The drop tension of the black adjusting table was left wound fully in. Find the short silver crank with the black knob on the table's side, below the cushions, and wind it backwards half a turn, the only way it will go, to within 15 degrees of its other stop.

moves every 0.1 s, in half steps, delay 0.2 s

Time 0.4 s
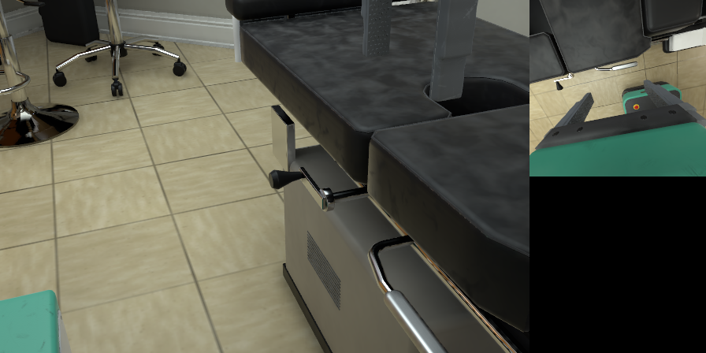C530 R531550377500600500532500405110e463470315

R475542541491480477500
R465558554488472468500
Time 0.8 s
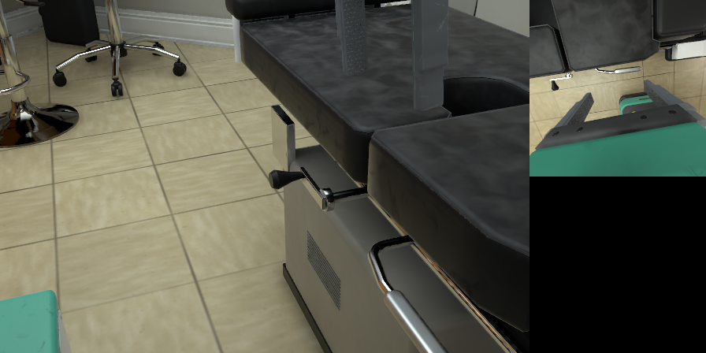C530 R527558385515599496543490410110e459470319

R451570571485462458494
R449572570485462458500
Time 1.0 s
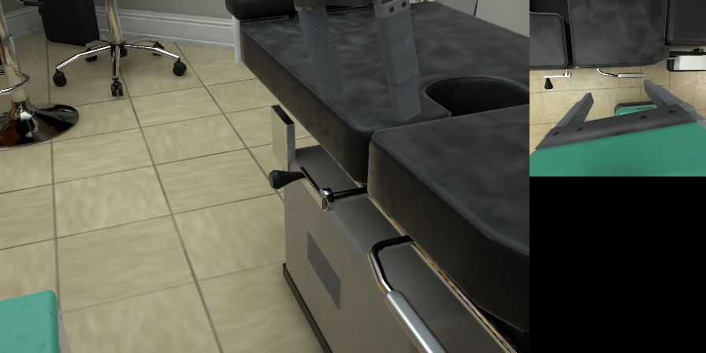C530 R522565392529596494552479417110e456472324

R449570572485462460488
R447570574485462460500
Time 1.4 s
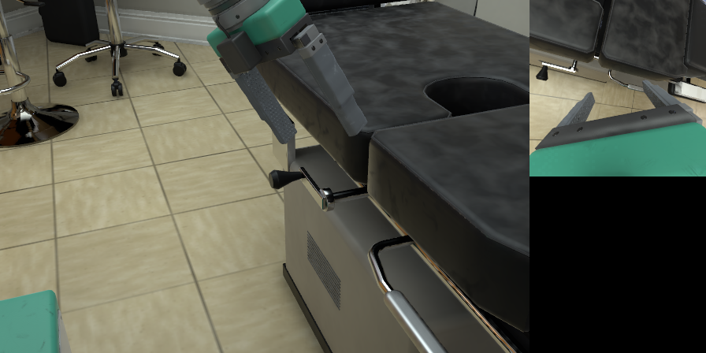C530 R512580406556583495562454436098e448479338

R448570576487462460495
R450572578487462460500
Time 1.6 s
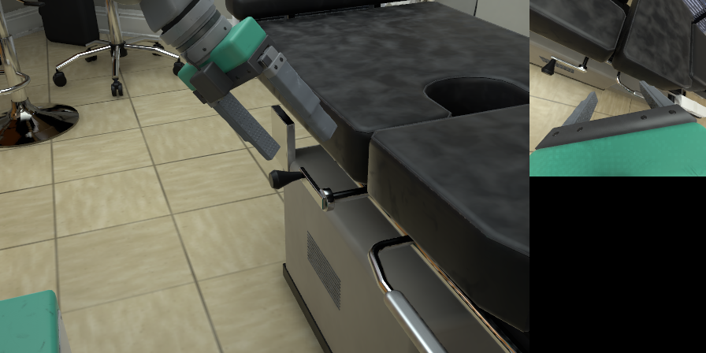C530 R507586414567574499562442447092e443486346

R452570579487462460494
R455572583485462458500
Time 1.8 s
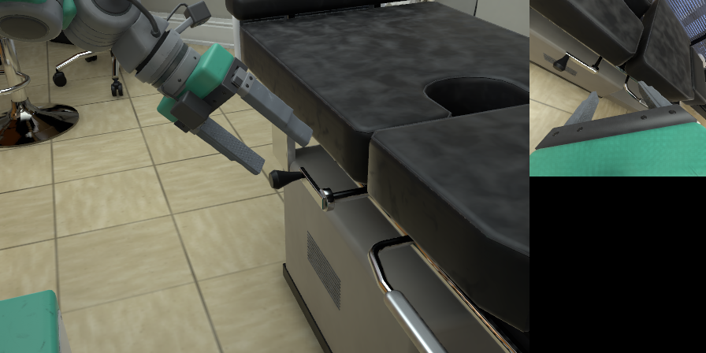C530 R501593421576564505560432458087e437495353

R459574586487462458496
R474572583487462460500
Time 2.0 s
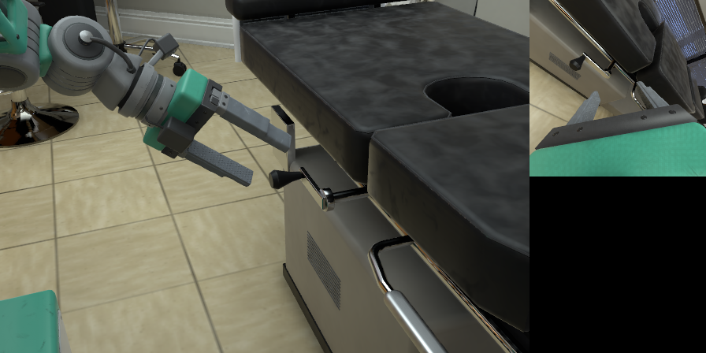C530 R497600430584553512554421470081e431507360

R488570581488464464492
R511560574490470469500
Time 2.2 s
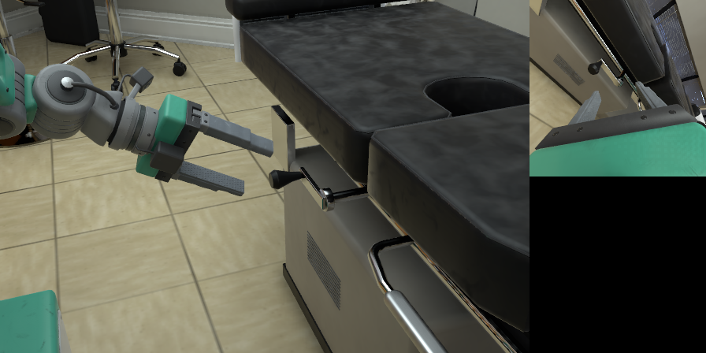C530 R494608438588542521546413480077e426521365

R533548558493476477493
R547534542496484485500
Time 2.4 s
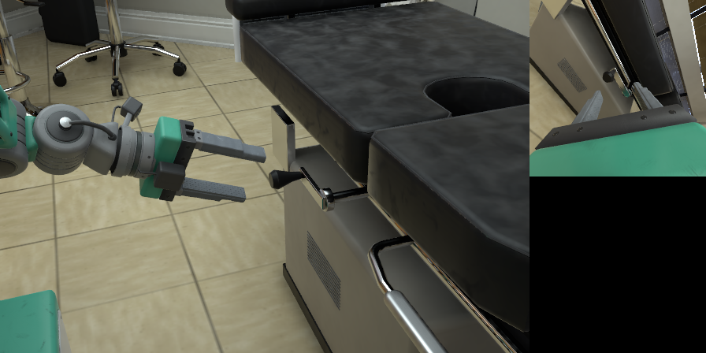C530 R494614446590533528537408489069e426534368

R547524530
R538516519
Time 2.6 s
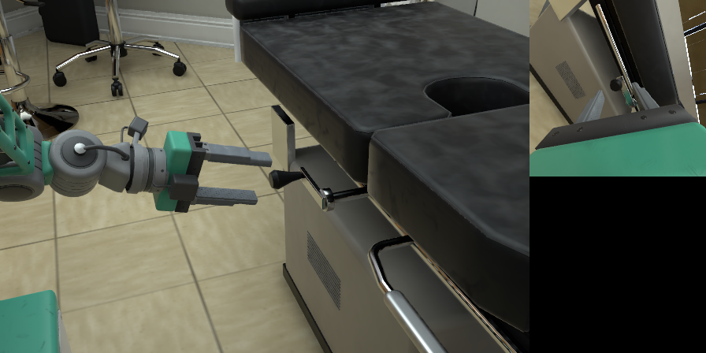C530 R498618450590528533532406493062e428542369

R525508511502498500465
R513504506
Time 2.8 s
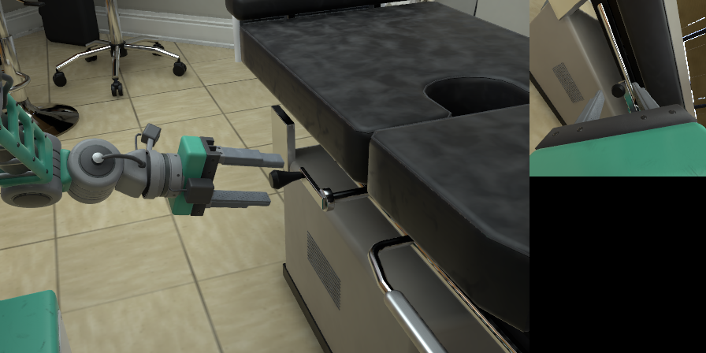C530 R502620452590528533532405493062e431545369

R508504503
hold
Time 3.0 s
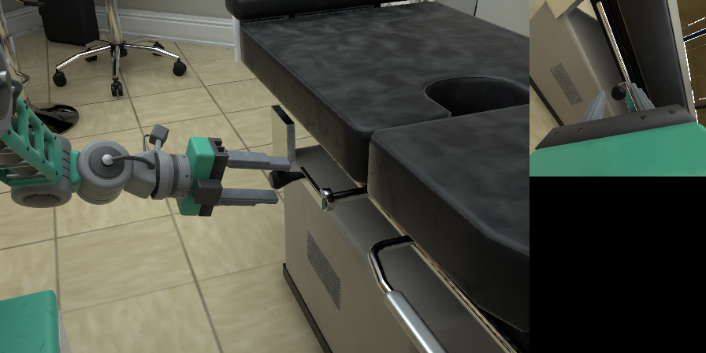C530 R504620453590528534532405493044e432546369

R502500500
hold
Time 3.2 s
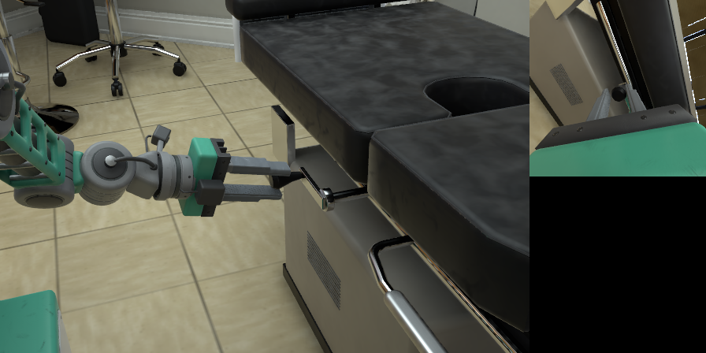C530 R504620453590527534532405492029e432546369

hold
R502500500506502503496
R502492500513504506500
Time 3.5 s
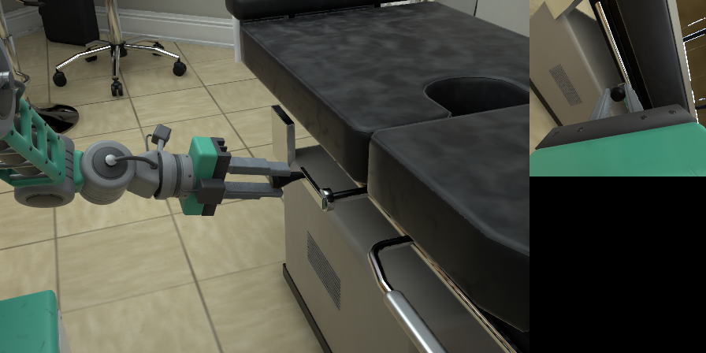C530 R504620453590527534532405492029e432546369

R502478498527508511500
R503464494538512515500
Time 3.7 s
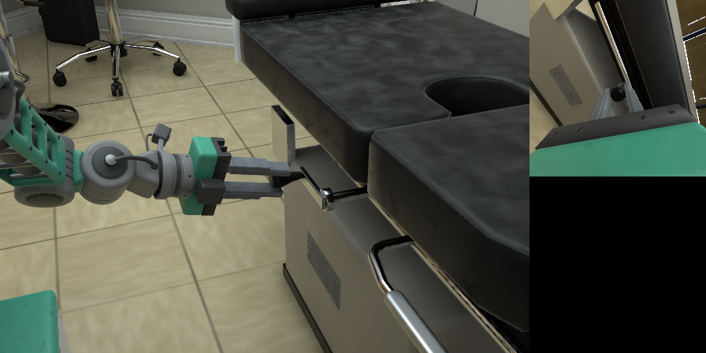C530 R504619453590528534533406489030e432545369

R505454489548516518500
R506450481554518519500
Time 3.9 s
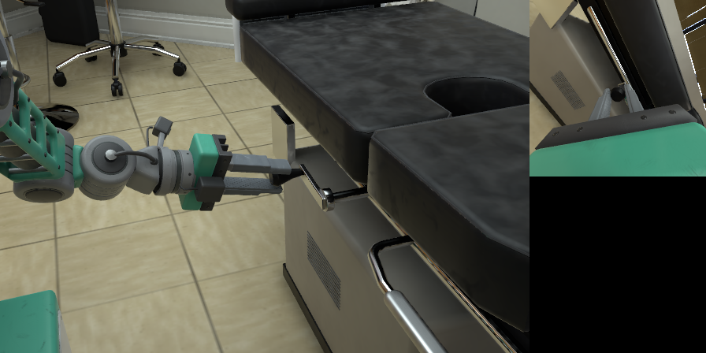C530 R504616453589528535538411476029e432541369

R509450473556520519500
R512454465556520519500
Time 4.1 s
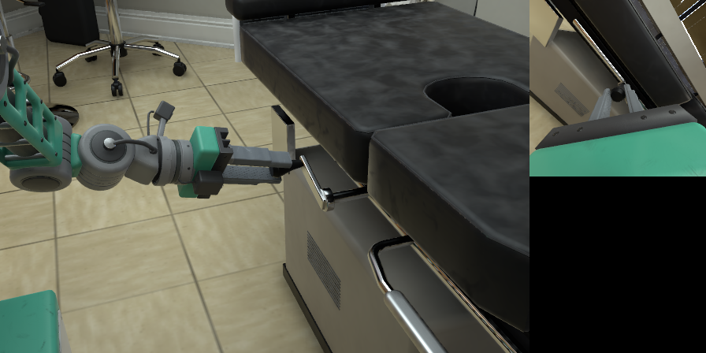C530 R505612452589529536543420457029e432535368

R513460459556522519500
R516466456554522519500
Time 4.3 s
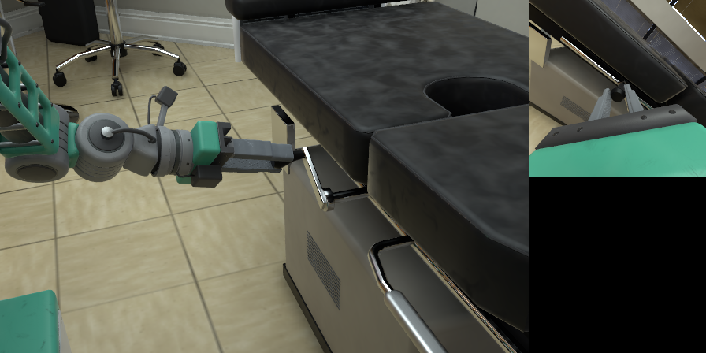C530 R505607449589528536545435439030e433528367

R516474450554522521500
R519480446554522521500
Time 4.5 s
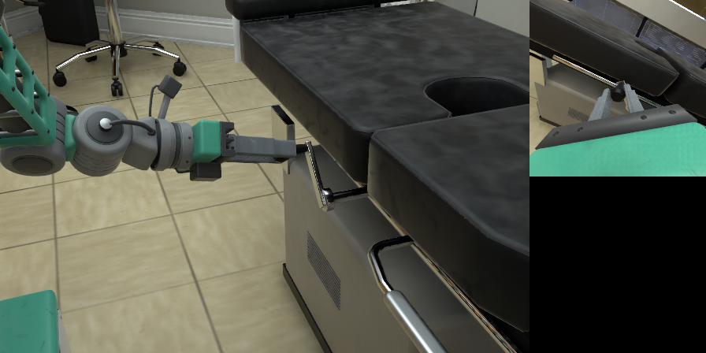C530 R507603446589528536546452425030e433523365

R519488444554522519500
R519494442554522521500
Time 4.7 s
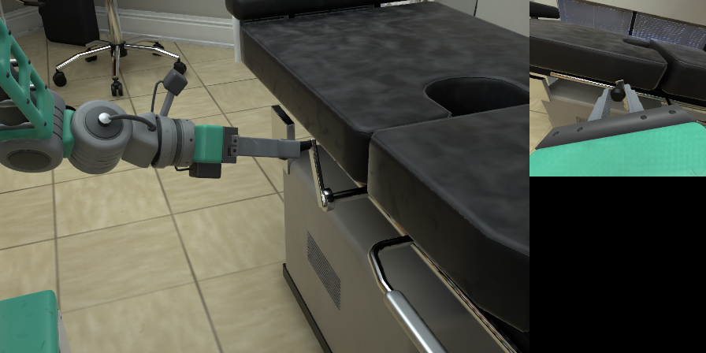C530 R508600441589528536544472415030e434519363

R519502442554522521506
R519510442554522521500
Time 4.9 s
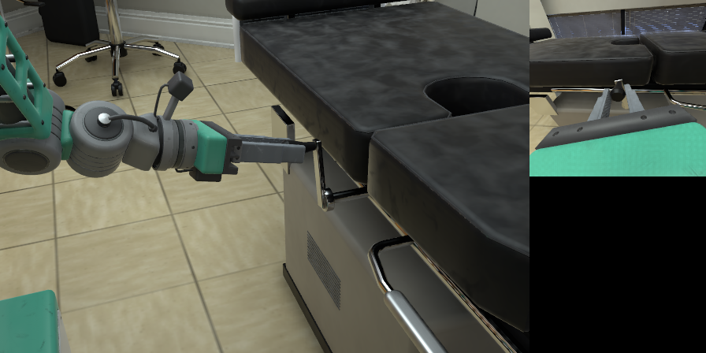C530 R509599436589527537540494408030e435515361

R521518444554522521500
R519524446552522522500
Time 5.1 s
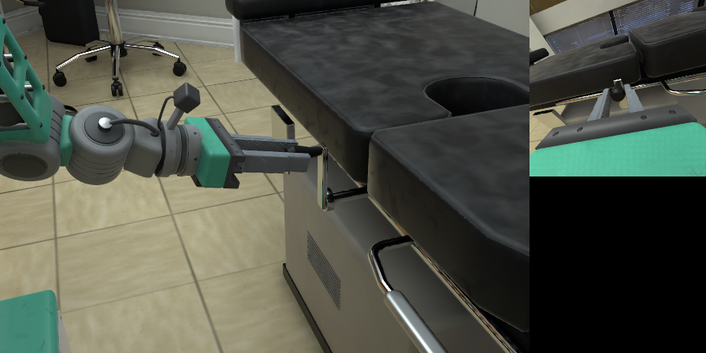C530 R511599431589527536533516407031e436514359

R516530450554520523500
R516534454556520521500
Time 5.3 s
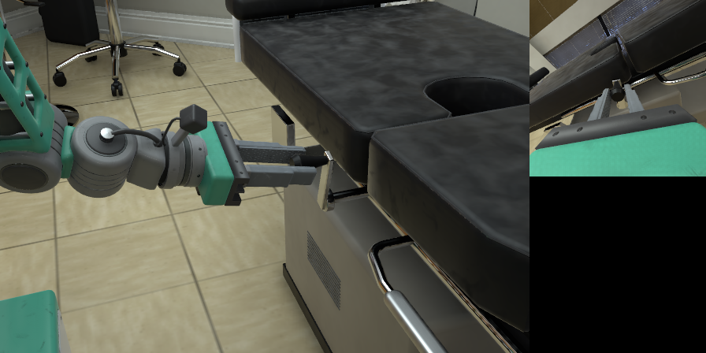C530 R513601426589527535525536410031e437514358

R513540459556520523500
R512544465556518523500
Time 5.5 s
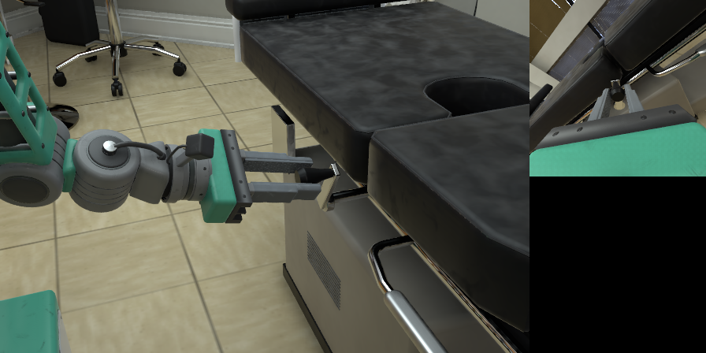C530 R514604421590527535515555418031e437515357

R510548471554518521500
R509550477550518520500
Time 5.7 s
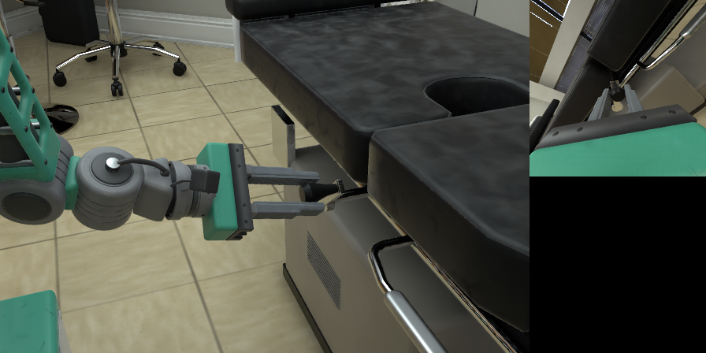C530 R515608418590527535505572431030e438517356

R506546483544514518506
R503538488535512514500
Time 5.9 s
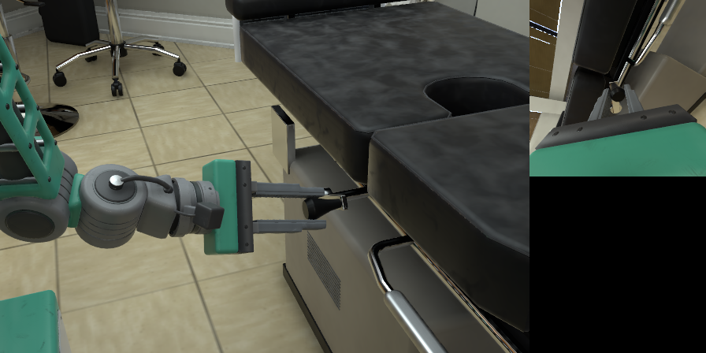C530 R516612415590527535496584445030e438521357

R503530492525508511500
R501522494513506508500
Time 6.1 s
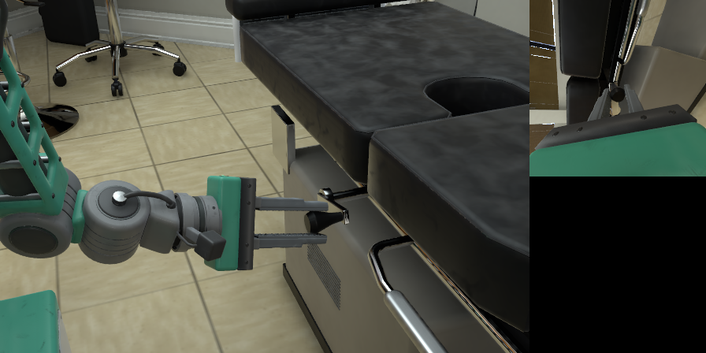C530 R516616414590527535490590458030e438524357

R500514496503502504500
hold
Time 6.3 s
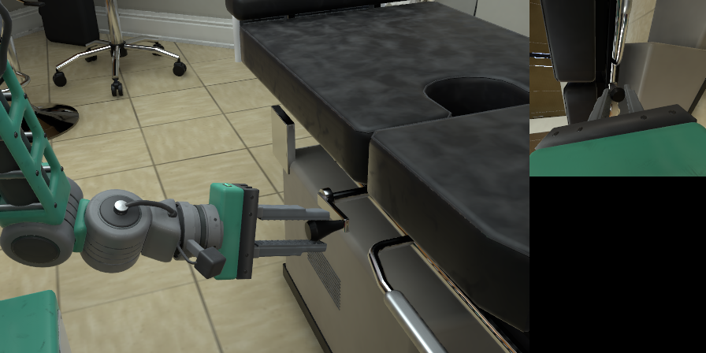C530 R517617414590527535486592464030e438525357

R500506498498500500500
hold
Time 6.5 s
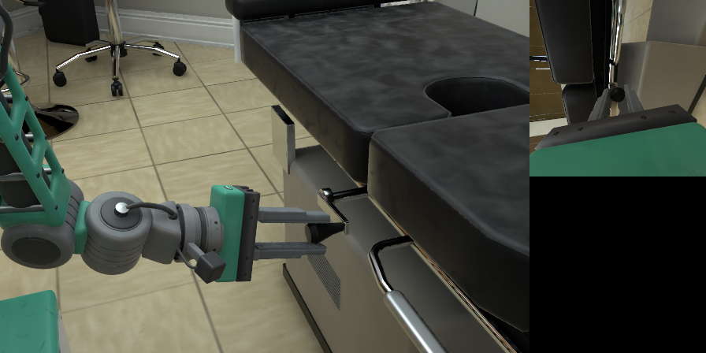C530 R517618414590527535485593465030e438525357

hold
hold
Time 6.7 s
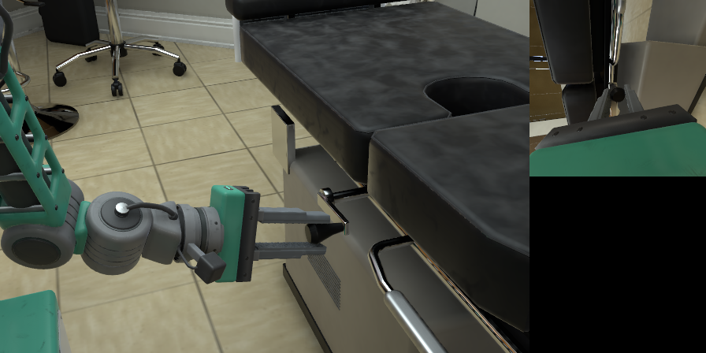C530 R517618414590527535485593465030e438525357

hold
R500504498496500500514
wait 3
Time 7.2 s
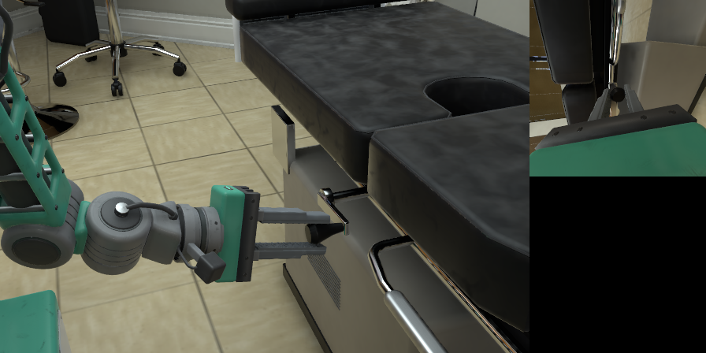C530 R517618414590528534485592465030e438525357

hold
hold
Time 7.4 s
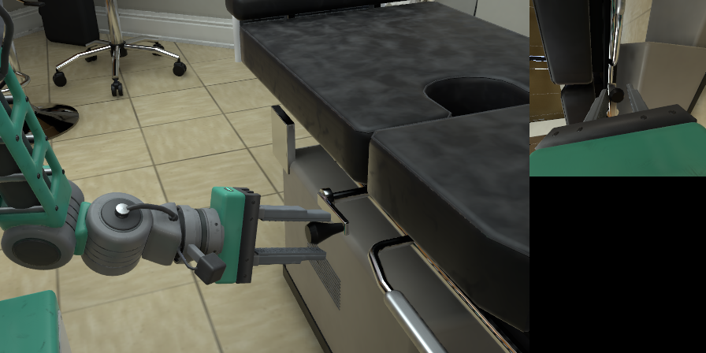C530 R517618414590528534485592464044e438526357

R494500499500500500526
R483498494
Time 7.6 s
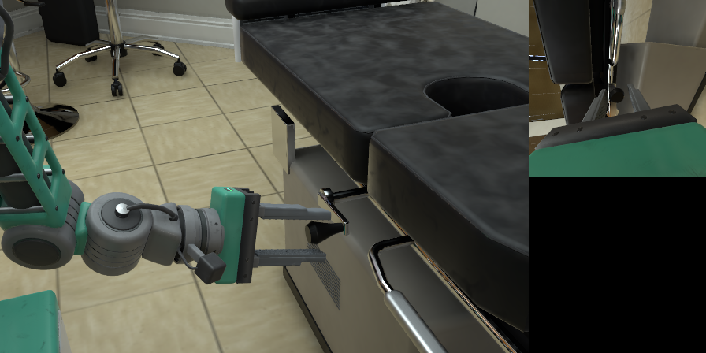C530 R517618414590528534485592464044e438526357

R463494487500500500523
R442488481
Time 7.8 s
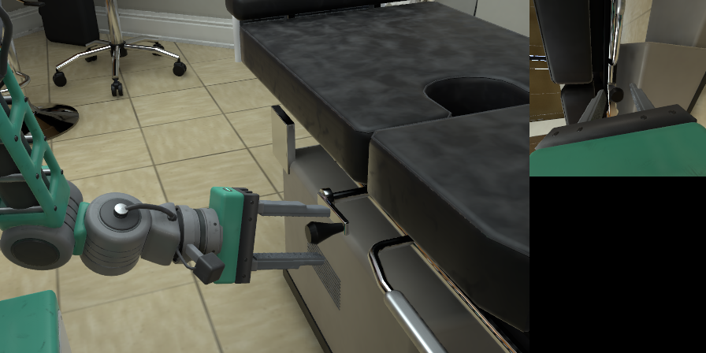C530 R515618413590528534485592464062e437525357

R426480479500500500512
R418472476
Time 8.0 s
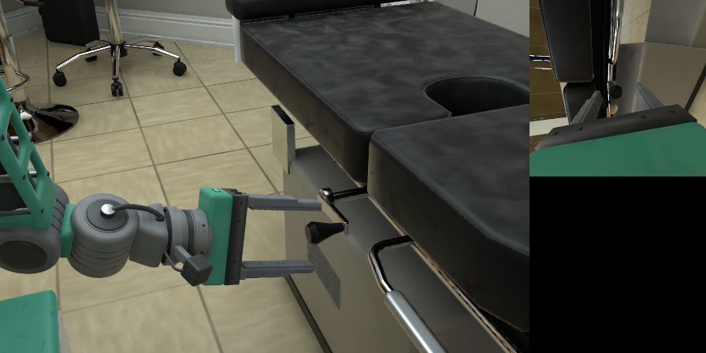C530 R510617412590528534485592464076e434524356

R422466476500500500506
R426458479
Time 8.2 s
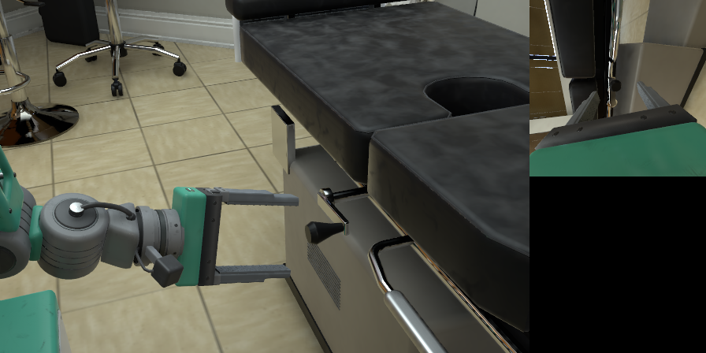C530 R501615409590528535485592464083e428521353

R442460483500502500506
R459470489
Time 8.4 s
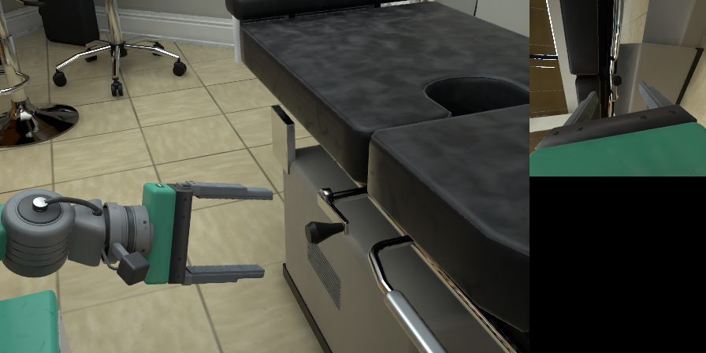C530 R494611407589528535486592464089e423517350

R479482493
hold
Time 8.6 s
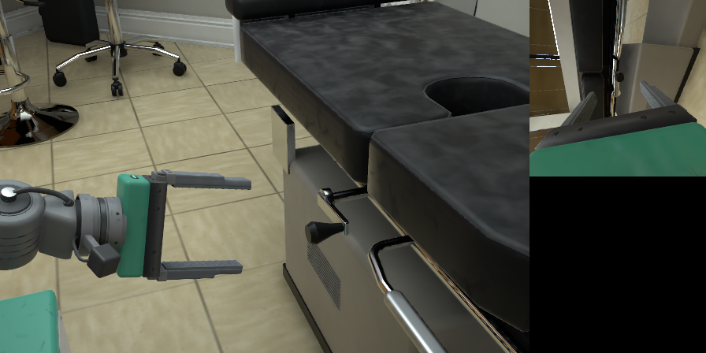C530 R489607405590528535485592464095e420515348

R498496498
hold
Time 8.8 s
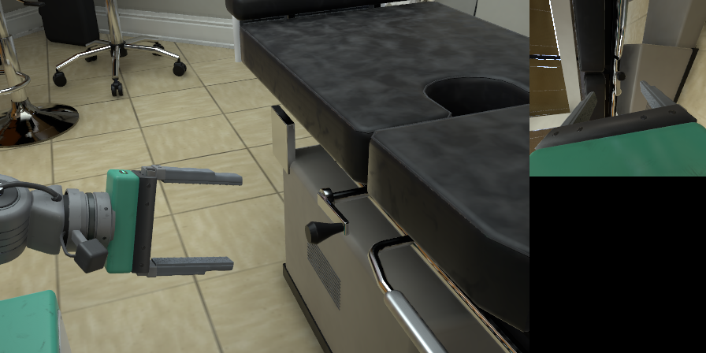C530 R488606405590528534485592464095e420514348

hold
hold
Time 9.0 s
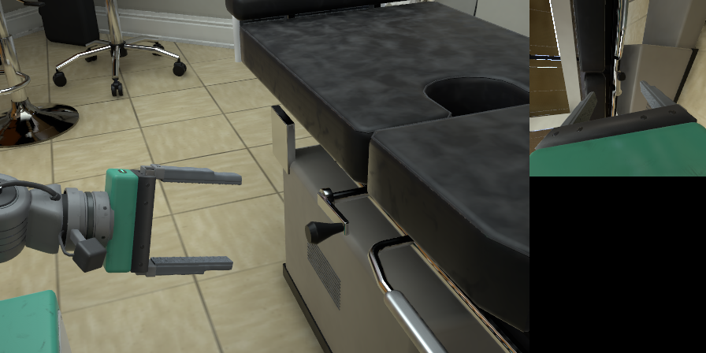C530 R488606405590528534485592464095e420514347

hold
hold
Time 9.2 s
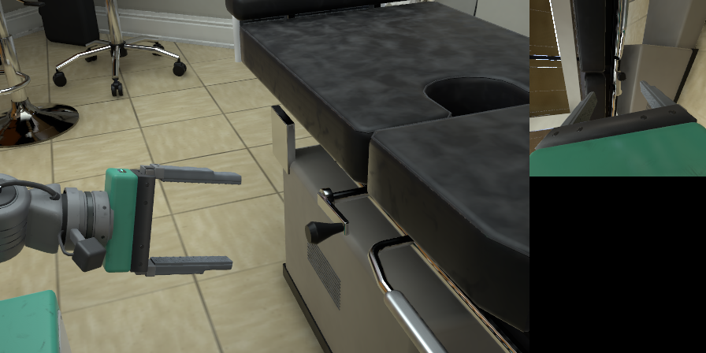C530 R488606405590528534485592464095e420514347

hold
hold
